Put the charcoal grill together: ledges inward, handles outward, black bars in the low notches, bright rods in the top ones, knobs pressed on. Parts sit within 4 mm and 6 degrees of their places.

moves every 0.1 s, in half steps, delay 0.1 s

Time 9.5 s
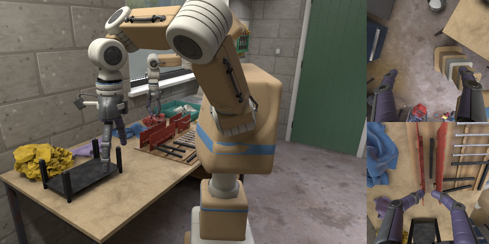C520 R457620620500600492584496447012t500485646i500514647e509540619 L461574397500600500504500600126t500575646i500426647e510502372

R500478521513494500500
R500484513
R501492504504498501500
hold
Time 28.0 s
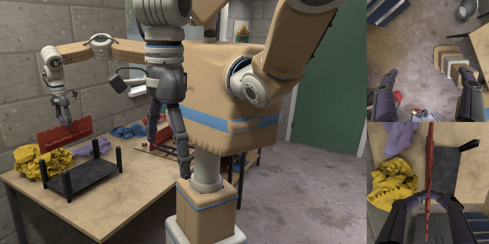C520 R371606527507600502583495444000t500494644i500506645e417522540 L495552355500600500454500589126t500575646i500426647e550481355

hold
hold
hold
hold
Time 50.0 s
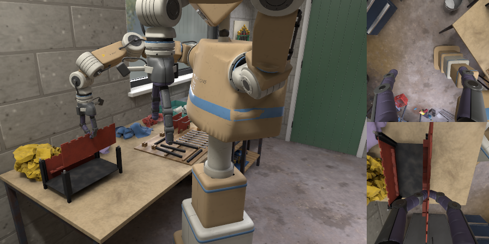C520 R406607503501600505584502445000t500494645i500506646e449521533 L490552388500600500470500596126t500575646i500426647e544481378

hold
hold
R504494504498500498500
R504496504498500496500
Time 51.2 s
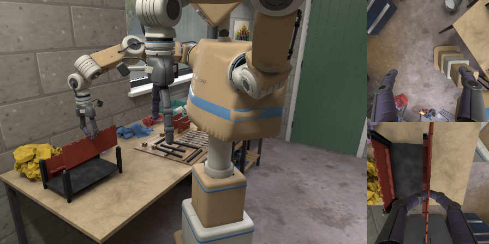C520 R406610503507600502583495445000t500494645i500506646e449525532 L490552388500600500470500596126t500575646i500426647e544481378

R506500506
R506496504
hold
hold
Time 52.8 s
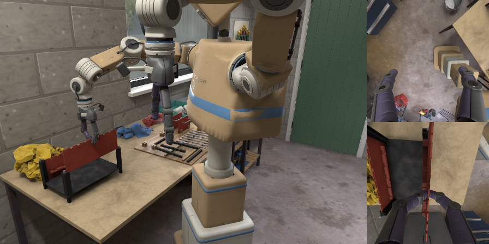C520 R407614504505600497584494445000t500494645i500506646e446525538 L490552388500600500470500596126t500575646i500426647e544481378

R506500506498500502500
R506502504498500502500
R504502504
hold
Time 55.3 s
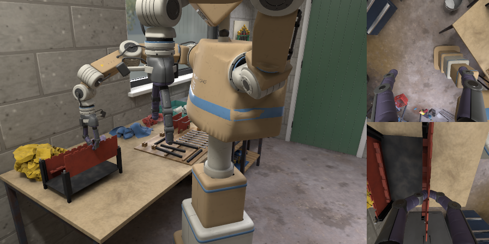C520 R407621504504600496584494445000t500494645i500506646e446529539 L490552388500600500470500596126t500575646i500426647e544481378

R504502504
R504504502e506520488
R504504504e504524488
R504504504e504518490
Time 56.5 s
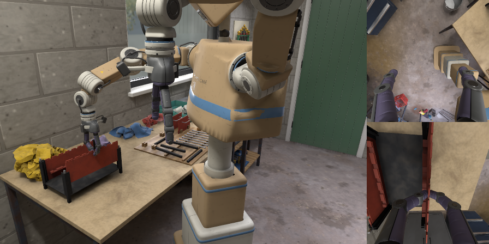C520 R407628504504600496583494445000t500495644i500506646e446536537 L490552388500600500470500596126t500575646i500426647e544481379

R504512500t500533475i500451453
R504514500
R504514500
R502516500
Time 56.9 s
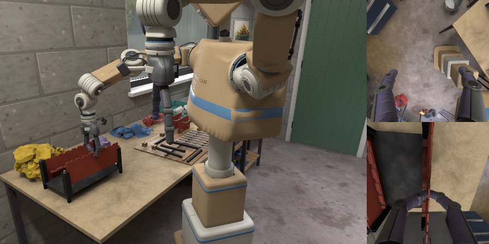C520 R407630504504600496583494445000t500495644i500506646e447538536 L490552388500600500470500596126t500575646i500426647e544481379

R504516500
R504516500
R504516502
R504514502
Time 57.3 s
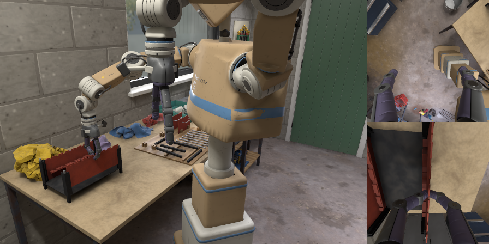C520 R407633504504600496583494445000t500495644i500507646e448541535 L490552388500600500470500596126t500575646i500426647e544481379

R504514502
R504512502
R504506502
R504504504
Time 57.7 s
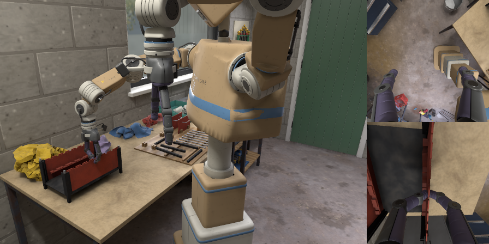C520 R407637504505600496584494445000t500494644i500506646e449543534 L490552388500600500470500596126t500575646i500426647e544481378

R506504504
hold
hold
hold
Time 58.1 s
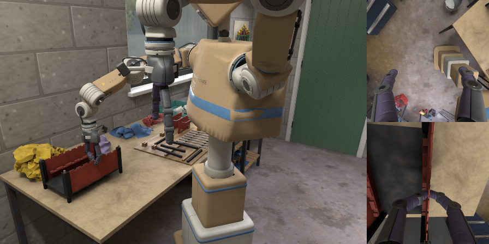C520 R407639504504600496584494445000t500494644i500506646e449545533 L490552388500600500470500596126t500575646i500426647e544481378

hold
R504498504t500526483i500458467
R504500504t500510495i500483492
R506498504t500499500i500501500
R506496504t500497500i500503500
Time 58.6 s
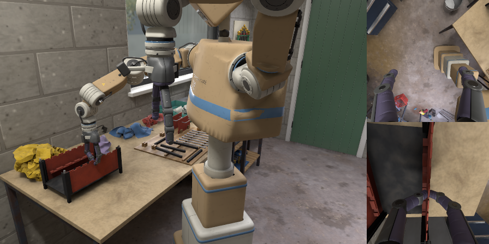C520 R407639504504600496584494445000t500493645i500507646e449545533 L491552388500600500470500596126t500575646i500426647e544481378

R504490504t500496500i500504500
R504482504t500493500i500506499
R506462504t500494501i500505500
R510448510t500497501
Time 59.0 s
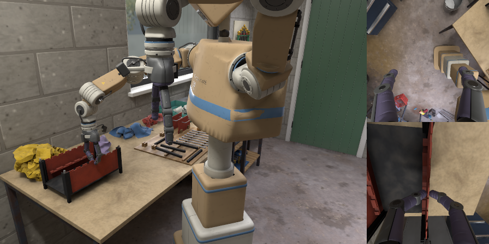C520 R406636504504600496584494445008t500487645i500512646e448542534 L490552388500600500470500596126t500575646i500426647e544481379

R521444535
R536450563
R548466585
R557486598500498500500e487472624
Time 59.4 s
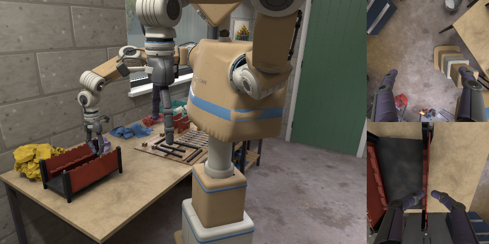C520 R411626511503600496584495445012t500485646i500514646e442531555 L490552388500600500470500596126t500575646i500426647e544481379

R561496602e499478614
R561498602
R563500602
R561500602502498498500
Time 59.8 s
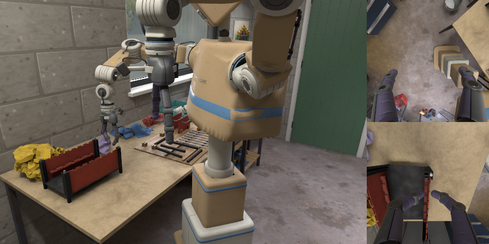C520 R423626532503600496584496446012t500485646i500514646e443528579 L490552388500600500470500596126t500575646i500426647e544481378

R561500604
R559500602
R559502602
R561504600502498500500
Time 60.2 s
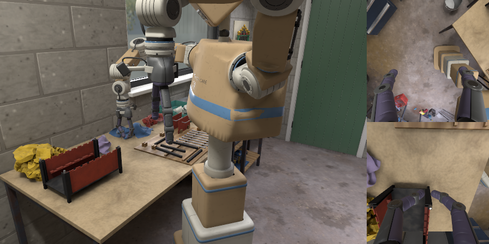C520 R435626553503600496584496447012t500485646i500514646e451528600 L490552388500600500470500596126t500575646i500426647e544481378

R561504602
R559502602
R557502600
R559504600502500500500
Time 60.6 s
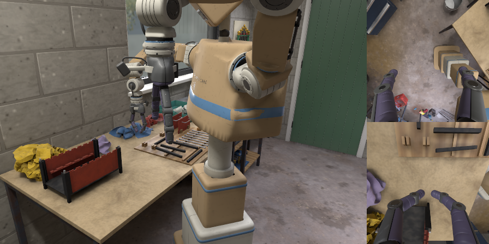C520 R447627573503600497585496447012t500485646i500514646e467531619 L490552388500600500470500596126t500575646i500426647e544481378

R561504600
R559504598502498500500
R559504598
R559502598502500502500e615512537
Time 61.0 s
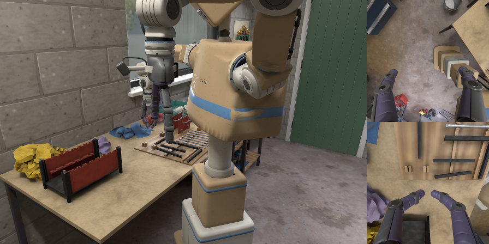C520 R459628594502600497585497448012t500485646i500514646e492536633 L490552388500600500470500596126t500575646i500426647e544481379

R559502598502500502500e609496525
R559502600e600486515
R559502600
R559502600502498500500
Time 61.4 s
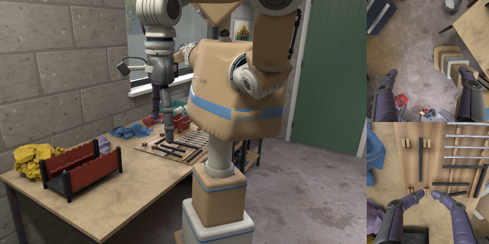C520 R471629615502600497585497448012t500485646i500514646e514535636 L490552388500600500470500596126t500575646i500426647e543481379

R559502598
R559502600504498502500
R559502598e556492492
R559502598e542496491
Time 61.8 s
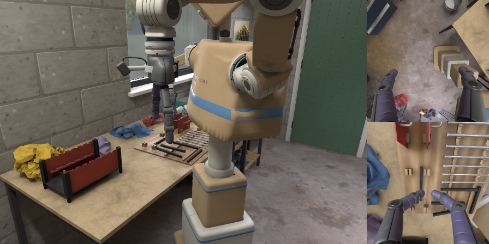C520 R482630636501600498586498449012t500485646i500514646e528532635 L490552388500600500470500596126t500575646i500426647e543481379

R559504598e530494495
R559504598e518492498
R561502600502498502500e510496498
R556504592
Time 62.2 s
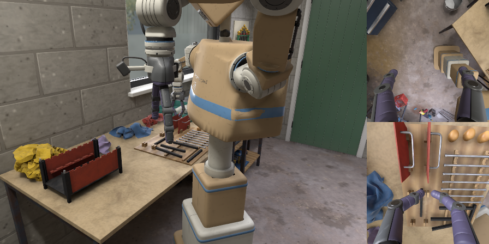C520 R494632656501600498586499449012t500485646i500514646e532531634 L490552388500600500470500596126t500575646i500426647e543481379

R546512575
R531520551
R517514526
hold
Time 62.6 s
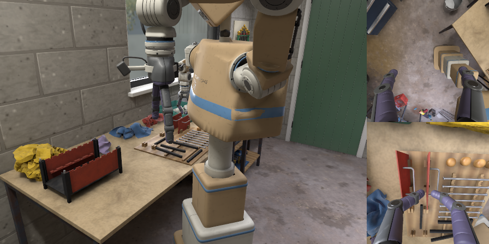C520 R503635670500600499587499450012t500485646i500514646e529533635 L490552388500600500470500596126t500575646i500426647e543481379

hold
hold
hold
R502498500
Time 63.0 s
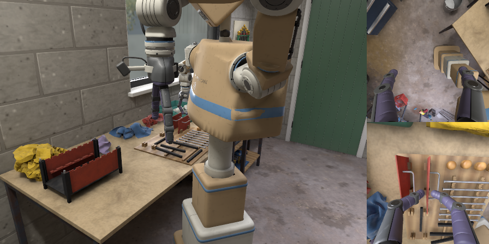C520 R503635671500600499587500450012t500485646i500514646e529533635 L490552388500600500470500596126t500575646i500426647e543481379

R502508498
R502524494502500500500
R502536494
R502540496
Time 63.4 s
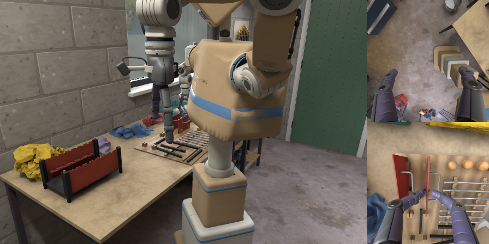C520 R503640670500600500587500450012t500485646i500514646e528536635 L490552388500600500470500596126t500575646i500426647e543481379

R502530498
R502514498
hold
hold
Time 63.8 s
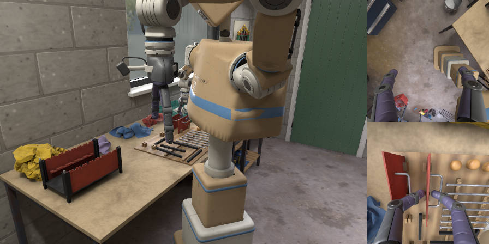C520 R503645670500600500587500450012t500485646i500514646e527539635 L490552388500600500470500596126t500575646i500426647e543481379

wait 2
R502496498
R502496494
hold
R502498496
hold
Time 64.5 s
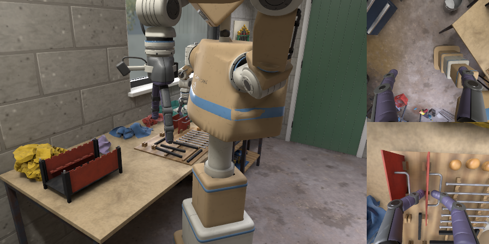C520 R503645669500600500587500450012t500485646i500514646e527538635 L490552388500600500470500596126t500575646i500426647e543481379

hold
Rt500505500i500496500
R502498498
R502500498t500505500i500495500
Rt500505500i500495500
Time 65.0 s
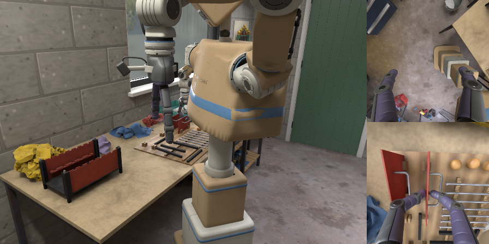C520 R503645669500600500587500450004t500490646i500511646e527539635 L490552388500600500470500596126t500575646i500426647e543481379

R502500500t500505500i500495500
Rt500499500i500495500
Rt500507496i500489495
Rt500523487i500469480
R502494498t500535475i500456461
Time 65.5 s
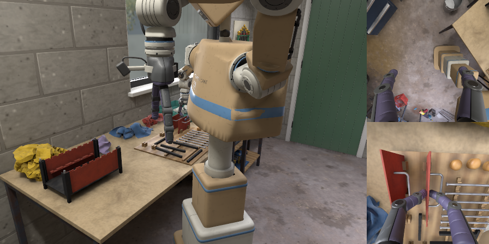C520 R503645670500600500587500450000t500492646i500507646e527539635 L490552388500600500470500596126t500575646i500426647e543481379

R502490498t500537471i500453455
R502476498t500536472i500452455
R504462498
R502456498t500535473e514478498
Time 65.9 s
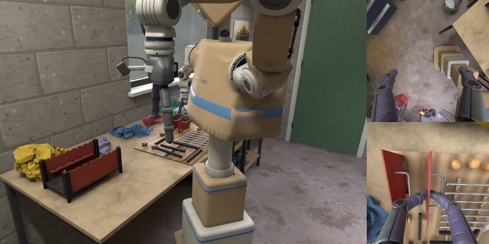C520 R503643670500600500587500450000t500494645i500506646e528536635 L490552388500600500471500596126t500575646i500426647e543481379

R502458498e514484498
R502470498e508486498
Re502492500
R502494498500498500500
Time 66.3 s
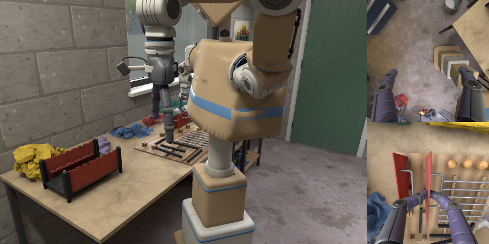C520 R503636669500600500586500450000t500494645i500506646e530534635 L490552388500600500470500596126t500575646i500426647e543481379

hold
hold
hold
R502486500e490474502 L502490498e500492502
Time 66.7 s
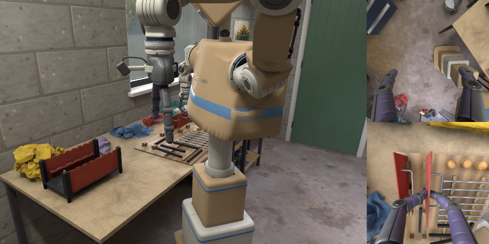C520 R503636669500600500587500451000t500494645i500506646e530534635 L490552388500600500470500596126t500575646i500426647e543481379

R502472500e478444503 L502474498e500476502
R502454498e472422503 L502458498e500460502
R500442496e472414501 L502446498e500452504
R502444498e474422501 L504448498e500454504
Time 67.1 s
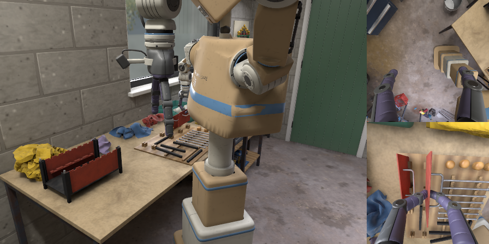C520 R503630670500600500587500451000t500494645i500506646e525520635 L490546388500600500470500596126t500575646i500426647e543474379

R502450498e476432499 L504452498e500456502
R504452498e478438499 L504454498e500456502
R502452498e480442499 L502456498e498456502
R502454500e476442499 L502458498e498458500
